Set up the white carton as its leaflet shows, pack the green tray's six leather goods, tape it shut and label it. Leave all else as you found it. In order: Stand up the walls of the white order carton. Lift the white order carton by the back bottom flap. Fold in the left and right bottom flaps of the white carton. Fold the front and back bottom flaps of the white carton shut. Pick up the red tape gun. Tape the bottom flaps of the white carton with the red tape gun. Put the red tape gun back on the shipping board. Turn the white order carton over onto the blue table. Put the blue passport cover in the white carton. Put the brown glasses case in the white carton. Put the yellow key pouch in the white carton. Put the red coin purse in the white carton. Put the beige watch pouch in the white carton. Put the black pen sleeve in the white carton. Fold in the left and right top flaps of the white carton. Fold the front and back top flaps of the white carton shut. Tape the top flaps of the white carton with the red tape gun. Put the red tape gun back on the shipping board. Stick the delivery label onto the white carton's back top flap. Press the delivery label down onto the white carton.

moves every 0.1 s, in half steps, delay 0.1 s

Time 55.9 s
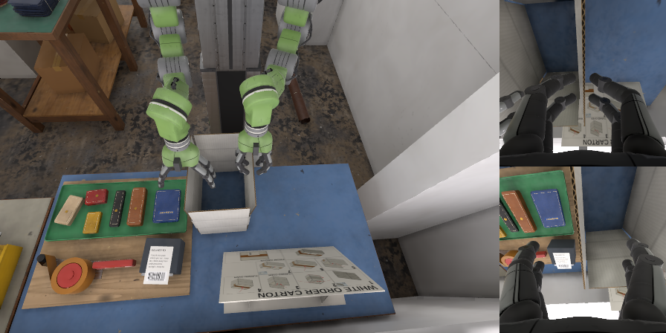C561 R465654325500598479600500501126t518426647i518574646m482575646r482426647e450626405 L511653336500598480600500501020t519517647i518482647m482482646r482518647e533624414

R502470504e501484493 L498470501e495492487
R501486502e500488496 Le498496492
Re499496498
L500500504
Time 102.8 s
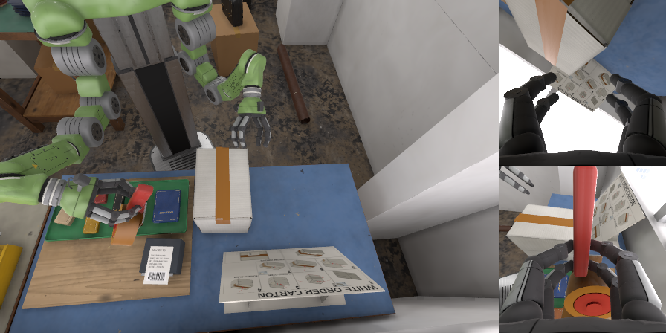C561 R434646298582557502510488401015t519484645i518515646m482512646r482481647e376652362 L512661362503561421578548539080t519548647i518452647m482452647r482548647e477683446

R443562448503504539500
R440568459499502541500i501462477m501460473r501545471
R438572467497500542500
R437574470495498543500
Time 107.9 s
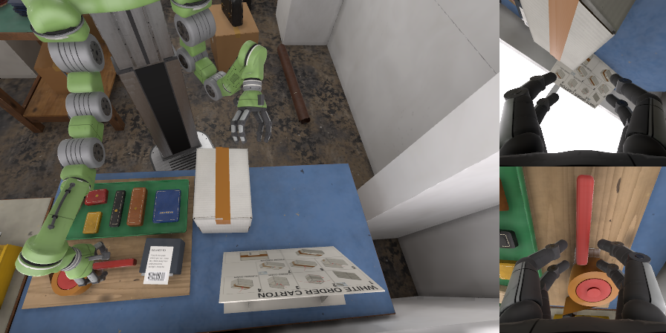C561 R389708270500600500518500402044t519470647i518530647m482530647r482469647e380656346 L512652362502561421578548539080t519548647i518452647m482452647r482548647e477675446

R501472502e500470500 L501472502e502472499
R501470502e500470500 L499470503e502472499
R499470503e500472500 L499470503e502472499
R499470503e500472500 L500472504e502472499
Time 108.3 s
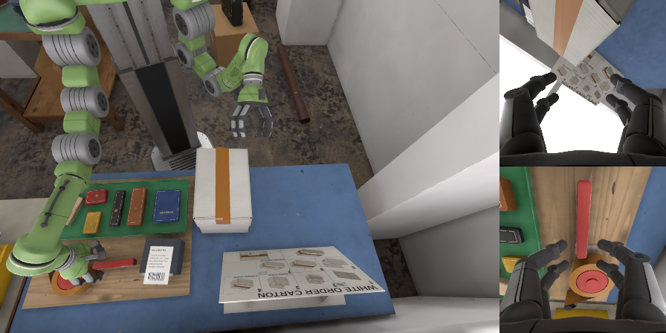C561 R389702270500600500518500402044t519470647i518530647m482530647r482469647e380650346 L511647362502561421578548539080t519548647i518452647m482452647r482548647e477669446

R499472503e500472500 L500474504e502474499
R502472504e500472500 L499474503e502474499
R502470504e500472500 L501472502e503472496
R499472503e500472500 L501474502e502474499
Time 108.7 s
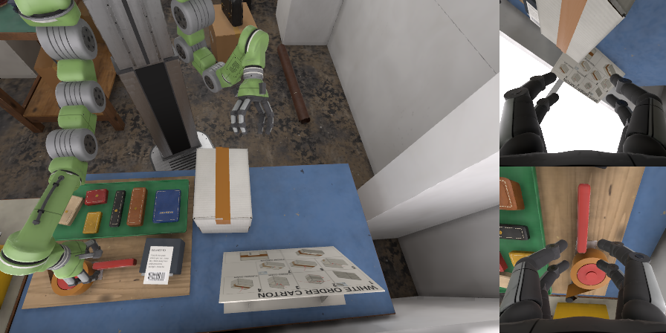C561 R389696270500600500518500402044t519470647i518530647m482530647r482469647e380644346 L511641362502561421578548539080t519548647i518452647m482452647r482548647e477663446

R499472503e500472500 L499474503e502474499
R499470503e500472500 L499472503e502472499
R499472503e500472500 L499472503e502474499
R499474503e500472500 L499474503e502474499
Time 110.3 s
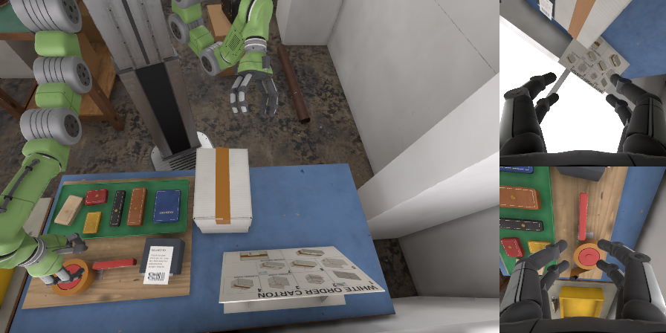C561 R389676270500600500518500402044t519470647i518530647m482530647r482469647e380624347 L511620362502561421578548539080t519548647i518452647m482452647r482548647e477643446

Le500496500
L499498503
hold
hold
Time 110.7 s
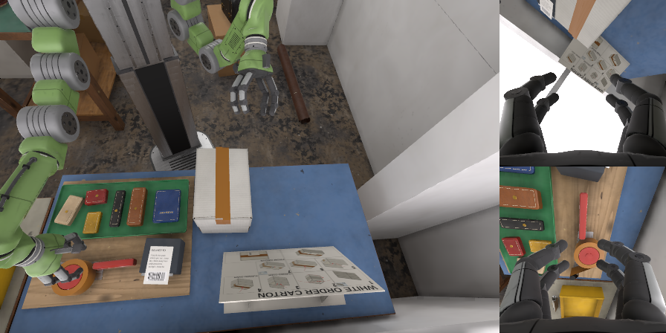C561 R389675270500600500518500402044t519470647i518530647m482530647r482469647e380622347 L512619362503561421578548539080t519548647i518452647m482452647r482548647e477642446

R508494520500498496500t499496500i500504500m500504500r500496500 L496508505507494510500t500495500i500504500m500504500r500496500
R518490538502496490500t499490500i500510500m500510500r500491500 L488520507514486518500i500507500m500507500r500494500
R525488557504494486500t500488500i500512500m500512500r500488500 L480530506518478526500t500484499i500522498m500522498r500478498
R530484566505492484500r500491500 L479536507524474533500t500498500i500502500m500501500r500498500
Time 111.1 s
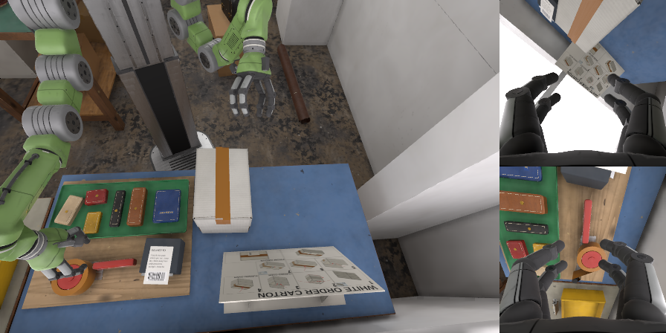C561 R392674275504600501520500402057t518463647i518536647m482536647r482464647e379625349 L510623362502566425571552548070t518544647i518457647m482458647r482543647e476640446

R535486570507492483500 L477540508526474536500i500496500e500490487
R536486569507492483500 L479540507526474536500
R536486569507492483500e500504522 L480540504525474534500e502492486
R535486570507492483500 L478542505526474536500m500499500
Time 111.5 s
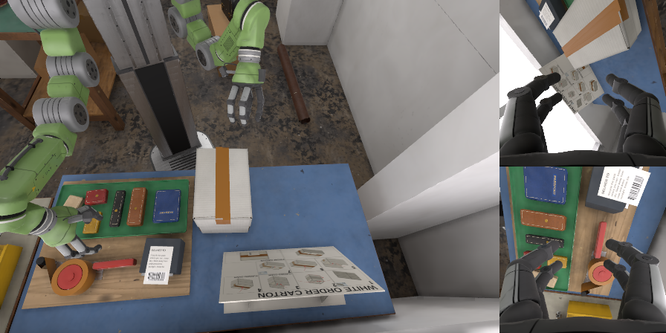C561 R399671289516599505526500403069t519457647i518542647m482543647r482457647e379628359 L505632363497579438545556569068t518542647i518458646m482458647r482542647e474638445

R535486570507494483500e498506526 L479540507526472536500e502488487
R535486570509492482500 L477540508528472535500
R535486570507492483500e500500521 L479540507527474533500e503490489
R533488571507492483500 L479542507525474534500
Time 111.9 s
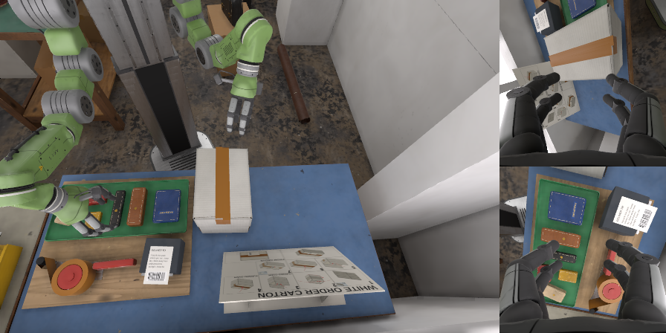C561 R407668305528595511532501405069t519457647i518543646m482543647r482457647e378632371 L499642365484588455512547587069t518543647i518458646m482457647r482542647e474634443

R535486570506492481500 L480542506526472536500
R536486569506492481500 L479542507526472536500e507494492
R536486569509492482500 L479540507525472534500
R535488570509492482500e500496521 L480542506525474534500e507502492
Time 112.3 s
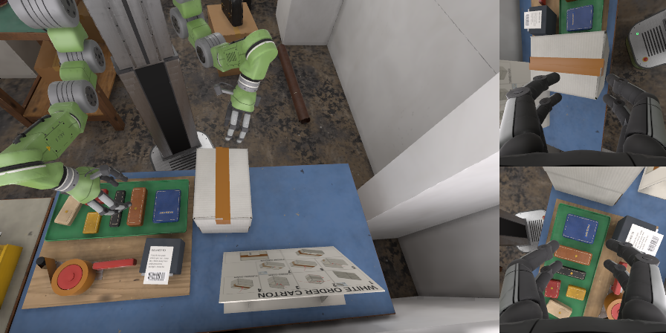C561 R415665320540590516537500407069t519457647i518543646m482543647r482457647e377632382 L495651366469589467483529594069t518543647i518458646m482457647r482542647e475633442

R535488570507492483500 L479542507525474534500
R534488568505492484500 L479542507525474534500
R529488559506494486500 L483534507520476530500
R521490545505494488500 L487526505517482523500
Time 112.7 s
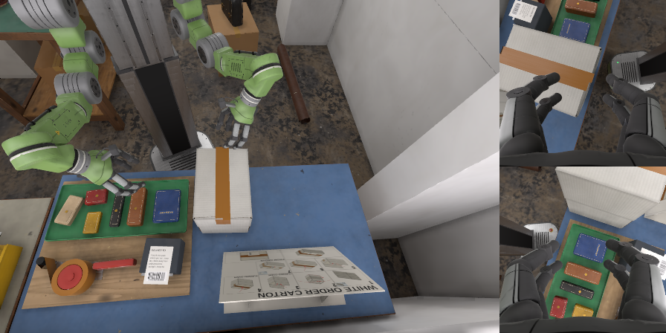C561 R422662333548585522542499409069t519457647i518543646m482543647r482457647e377634391 L490660367453585475461505592069t518543647i518458646m482457647r482542647e476632441

R513494525505496493500 L491514505508490511500
R505498509
Re499492503
hold
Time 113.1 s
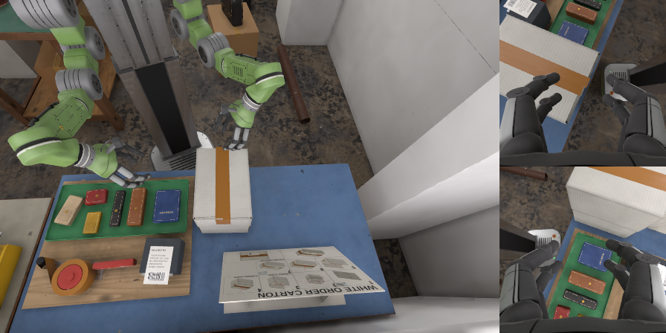C561 R424662336551583524543500410069t519457647i518543646m482543647r482457647e376633393 L489662367449583476457500590069t518543647i518458646m482457647r482542647e476632442

hold
hold
hold
R499498503
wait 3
L499498503 B502505495
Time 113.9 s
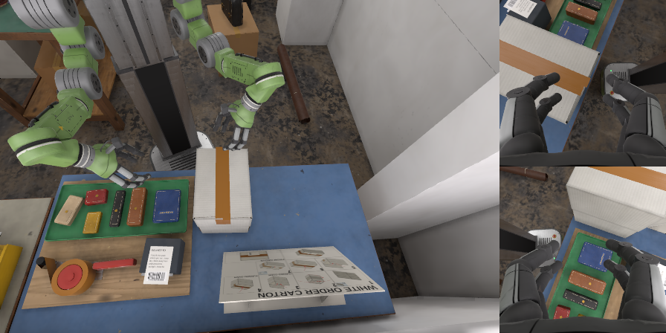C561 R424662336551583524543500410069t519457647i518543646m482543647r482457647e376633393 L489662367450583476457500590069t518543647i518458646m482457647r482542647e476632442

B506515488
B511527479
B515537471
R514498504498500501500 B519545463
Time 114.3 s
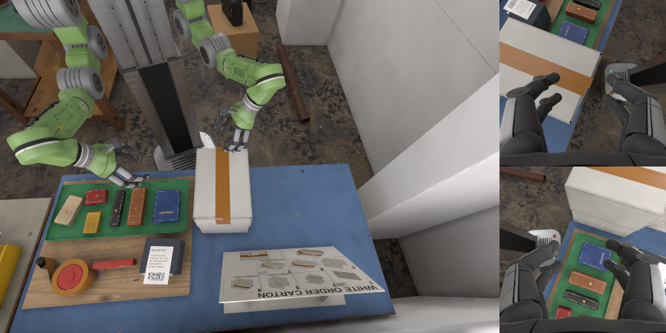C561 R425662336552582522539500408069t519457647i518543646m482543647r482457647e383633396 L492661364449583478461500592069t518543647i518458646m482457647r482542647e486632438

B523552458
R503500501 B525557454
B526560451
B527560450
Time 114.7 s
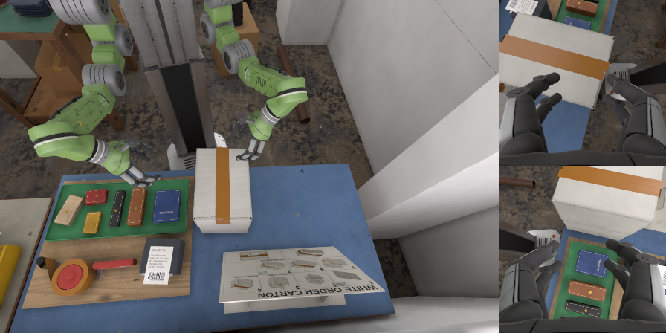C561 R436662336554583515527499404069t519457647i518543646m482543647r482457647e401633400 L505662355446583485473500596069t518543647i518458646m482457647r482542647e508632429

B526559451
B525556454
B522551458
B519544464
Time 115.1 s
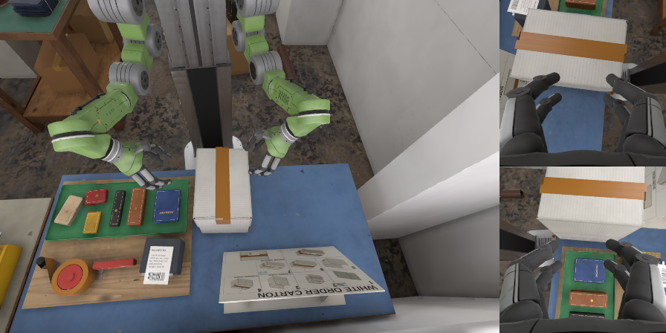C561 R445662334556583507513500401069t519457647i518543646m482543647r482457647e419633403 L516662343444583493487500599069t518543647i518458646m482457647r482542647e529632416

L495498503500500500500 B515535471
B511526479
B506515488
hold
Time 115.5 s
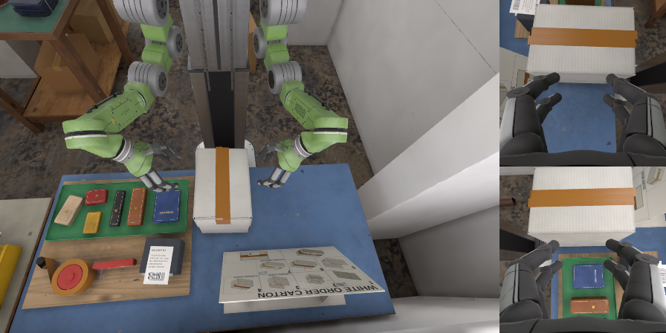C561 R450662332556583503506500400069t519457647i518543646m482543647r482457647e428633403 L522662336444583497495500600069t518543647i518458646m482457647r482542647e538632409

hold
hold
hold
hold
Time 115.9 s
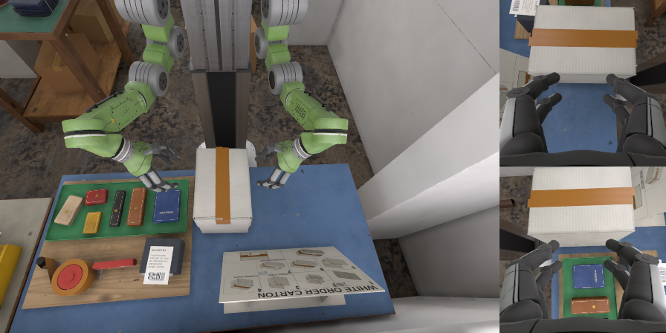C561 R449662332556583502505499400069t519457647i518543646m482543647r482457647e427633403 L521662336444583497495500600069t518543647i518458646m482457647r482542647e538632409

hold
hold
hold
hold
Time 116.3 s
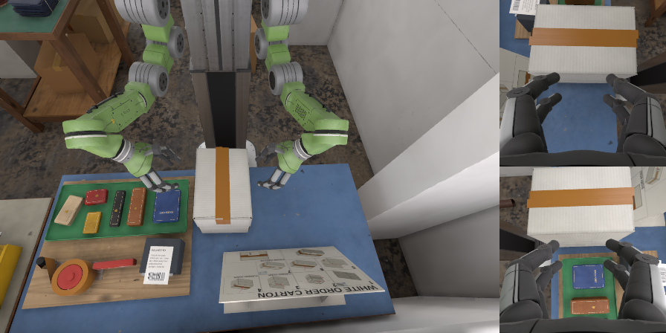C561 R450662332556583503505500400069t519457647i518543646m482543647r482457647e428633403 L522662335444583497495500600069t518543647i518458646m482457647r482542647e538632409

hold
R505516502500500509500 L499516503500500491500
R513538500500500521500 L498538501500500479500
R520558499500498530500 L496560500500498470500
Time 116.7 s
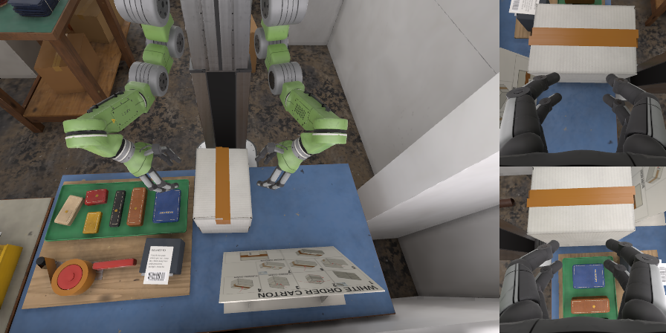C561 R450664332552585503505500400069t519457647i518543646m482543647r482457647e429636403 L522664336448585497495500600069t518543647i518458646m482457647r482542647e537634409

R521572500499498532500 L496572500501498468500
R519576501499500523500e516540510 L495576503501500477500e489528501
R514572502498500513500 L490572503500500487500
R515552503e505520504 L484552504e492536506
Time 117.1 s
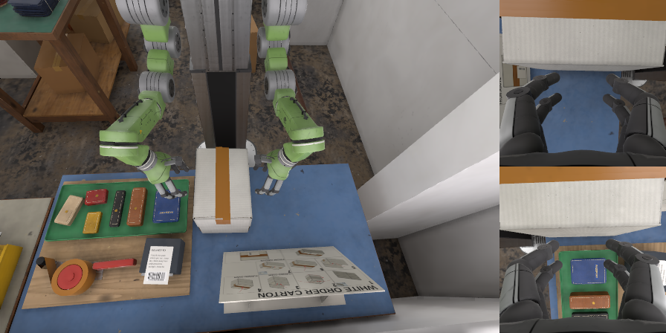C561 R453678331536593503506501400069t519457647i518543646m482543647r482457647e432642404 L521678335464593498494500600069t518543647i518458646m482457647r482542647e534640410

R520528503 L479526502
R520510503 L480508501
R517500502 L485500501
L492500502
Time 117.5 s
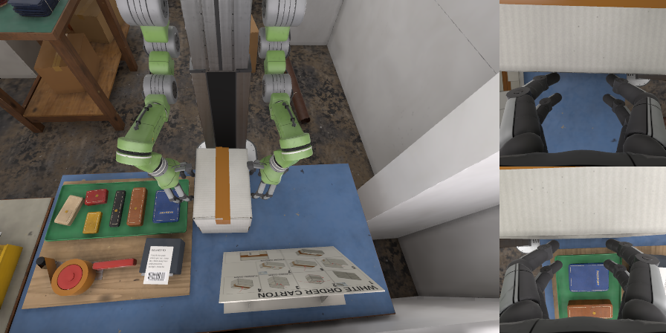C561 R457686332534594502506500400069t519457647i518543646m482543647r482457647e433645405 L517685335466594498494500600069t518543647i518458646m482457647r482542647e533645412

R506498503
hold
Li500499501
hold
R506496503t500499499 L494496501
R506492503 L494494501
R505488502500500496500 L494488501500502504500t501501500i500498500
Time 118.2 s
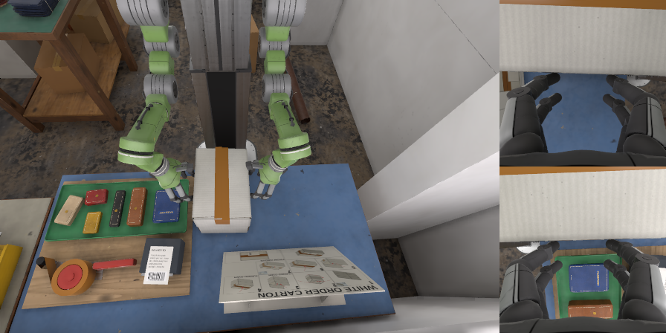C561 R457685332534594502506500400069t518457647i518543646m482543647r482457647e433645405 L517685335466594497493500600069t518543647i518458647m482457647r482542647e533645412

R507484501500498491500 L494484501500502509500
R506480499500498487500 L496480500500500513500
R505476497500498482500t501500501i500501501 L496476497499500519500
R505474497497496477500 L496474497494502523500
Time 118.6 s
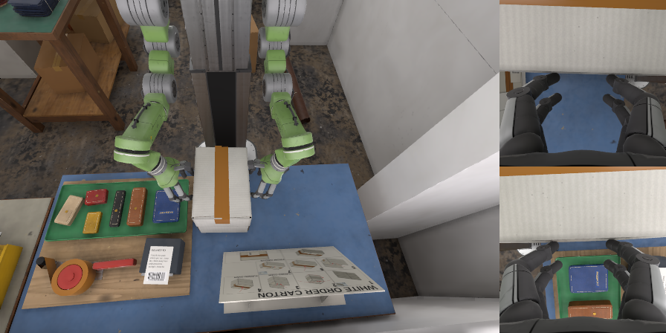C561 R457682331539592502505500400070t518457646i518543646m482543647r482457647e432643404 L517682335461592497493500600069t518543647i518458646m482457647r482542647e534643411

R507472496495496473500 L495472496492502527500
R507470496490496469500 L495472496488502529500
R510470497487496466500t501499500 L494470497483502532500
R510470497482494462500 L495470498477504534500i500498501
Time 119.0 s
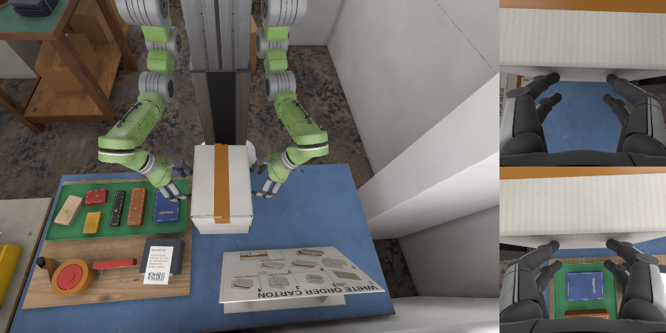C561 R458676329556583498506494400070t518458647i518543647m482543647r482457647e430643405 L518676333445583491493506600069t518543647i518458646m482457647r482542647e537643413

R512470496477492460500 L494470497474506536500i500497501
R512472496474490459500 L491472496469508536500
R512472493470488459500 L490472494465510536500
R514474493467486459500 L490474494460514537500
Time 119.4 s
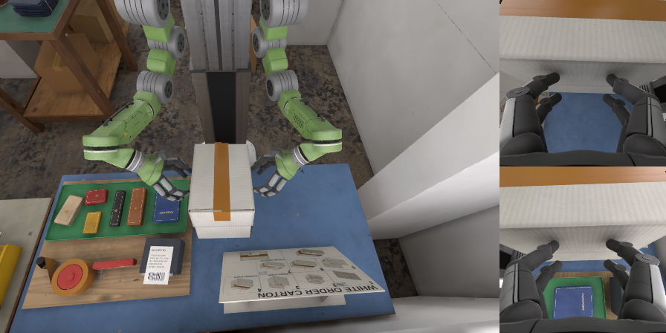C561 R458670328577563490506476403070t519457647i518543646m482543647r482457647e427647408 L518670332426563479493524597069t518543646i518457646m482457647r482542647e539647417

R516478492462484459500 L489476492458516536500
R516480492460480462500 L488478490456518532500
R516480492458478463500 L488482490452520530500
R516484492456476467500 L488484490450522526500t500502501
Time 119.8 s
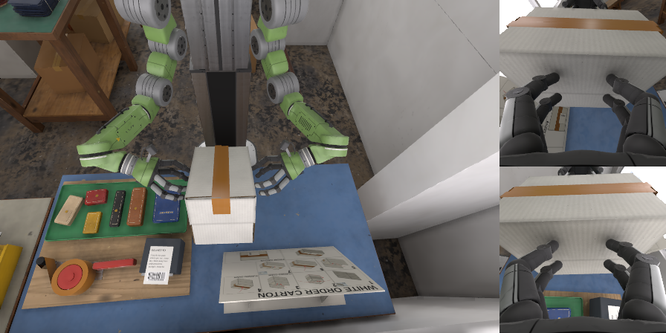C561 R460664325593535486506449414070t519457647i518543646m482543647r482457647e425651407 L517664330410535472493551586070t519543646i518457646m482457647r482542647e541651416

R516488492453476471500 L488488490449524523500
R516490492449476475500 L487490489447524519500
R516494492448476478500 L488494490444522514500
R515498494446478483500 L489496492444520509500t500501500
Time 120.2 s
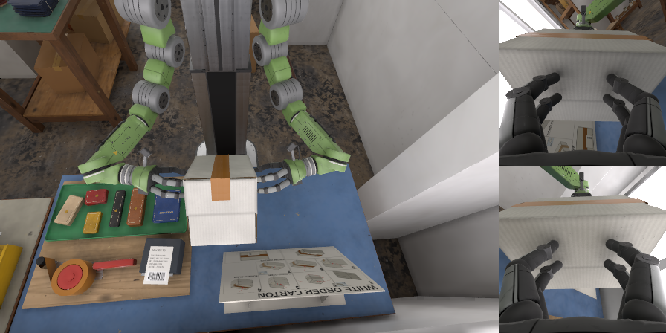C561 R461662323599510495505421438070t519457646i518542646m482543647r482457647e423652399 L517662328403510479495578562070t519543647i518458646m482457647r482542647e544653409

R513500495443482487500 L490498494444520505500i500496502
R512500498443484491500t499500501 L489498497442516501500
R512498501443488494500i500502502 L490498498440510498500
R511498503441494495500t499500500 L489498501441506495500t500501500
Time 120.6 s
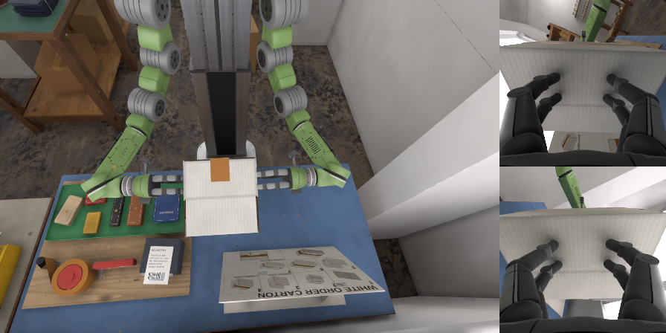C561 R462662322600500506501403474070t519457647i518542646m482543647r482457647e421652391 L516662326401500490497597526069t519543647i518458647m482457647r482542647e547653402

R509496504440498498500i500502501 L490498503440502493500i500496501
R509496504440498498500i500502501 L490498503440502493500
R509498504440498498500 L490496503441502495500t500499500
R508498503443496498500 L491496500443504494500r500502501
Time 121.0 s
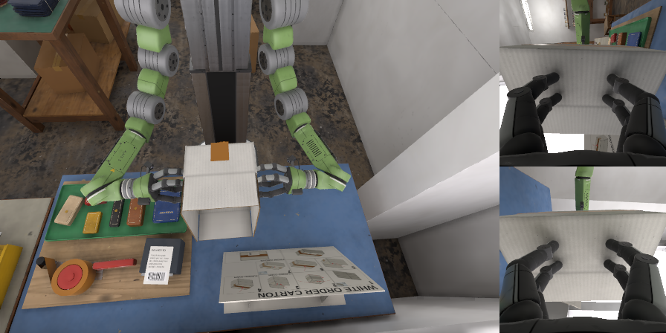C561 R462662322600499508498402517070t518457647i518543647m482543647r482457646e421653390 L516662326400500493501598483071t519544647i518457647m482457647r482542646e547654401

R508498503444494500500 L491496500443506491500i500496500r500502501
R506498503443490503500 L492496502444510489500
R507496505442486506500i500502500 L493496504443514487500r500502501
R506500508444482509500i500500499 L494500505446516483500i500500499r500502501
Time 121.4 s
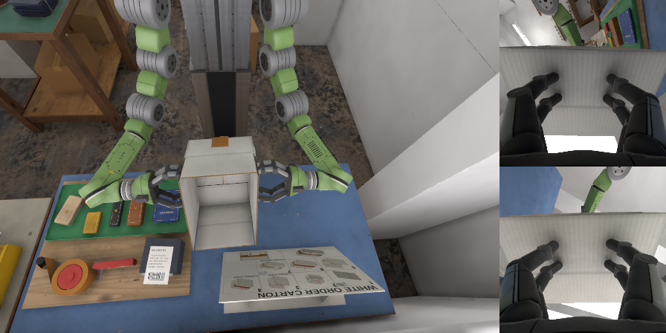C561 R462662322599503513496417555071t518457647i518544648m482543646r482457646e421653388 L516662326400504497505583445073t519543647i518454647m482458646r482543646e548653399

R505506509446482513500i500499499m500500501r500500501 L495506507449518480500i500503500m500498501
R505514509448482516500 L493514508451518476500i500503500
R506520511449482520500 L492520511452518473500m500497501
R507528512453482522500r500501501e509490500 L493528513456518471500r500500501
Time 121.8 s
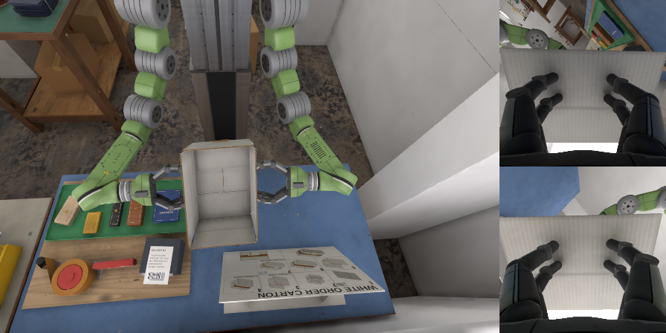C561 R461664323596519520494443582071t518457647i518543647m482542646r482456646e421651385 L517664328402519504507557418071t519543647i518456647m482459646r482544647e548652396

R507534517455484526500e512492510 L491534514458516468500m500496502
R508540519458486527500e515502519 L490540516462514466500e483502516
R508544519460488528500m500501502e517514527 L490544516466512466500m500495502e480510522
R508548519464492530500r500501501e519518533 L489546517469510467500r500501500e478522527
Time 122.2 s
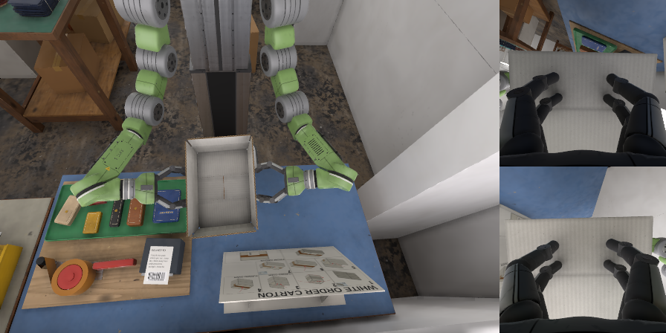C561 R460673325589541520492471595070t518457647i518543647m482542646r482457646e423651389 L518673330409542505508529405071t519543647i518456647m482458647r482543647e546653399

R508552519468494530500r500501501e515514524 L489552517472506467500m500496501e477532533
R509552518472494528500e513506520 L487554518476504467500e476534535
R510554519475498526500 L488554515481502467500
R510556519480500526500 L488554515484502470500
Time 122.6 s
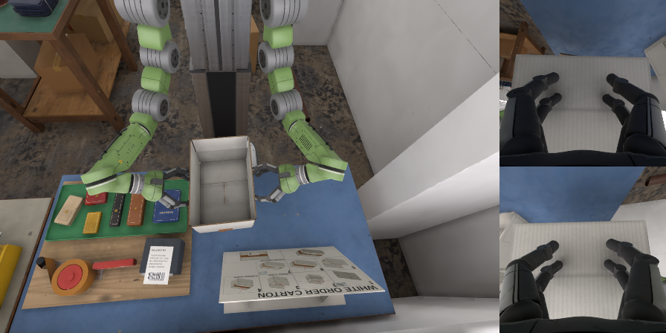C561 R459683327579560514491489599070t518457647i518543647m482543647r482458647e425653394 L518683332420560500508511401071t519543647i518456647m482457647r482542646e543657405

R511554517483500524500 L488552515487502475500
R510552515489500522500 L487552514493500479500r500504501
R512552514494500519500r500499500 L488550511497500481500m500497500
R512546510498500514500 L489546508499500485500
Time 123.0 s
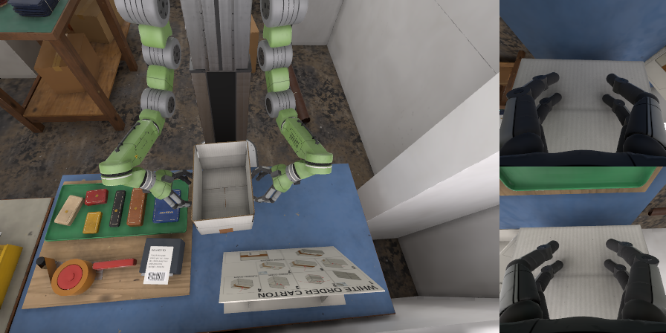C561 R459695330567574506491500600071t518457647i518543647m482544647r482458647e428659402 L519695335433574495508501400071t519543647i518456647m482457647r482541646e539663411

R511542508498500510500m500499500r500499500 L488542507499500489500r500504501
R511536508498500505500 L488536507499500494500r500504500
R511530508 L489530506501500497500r500504500
R510520506r500499501 L488522504r500505500
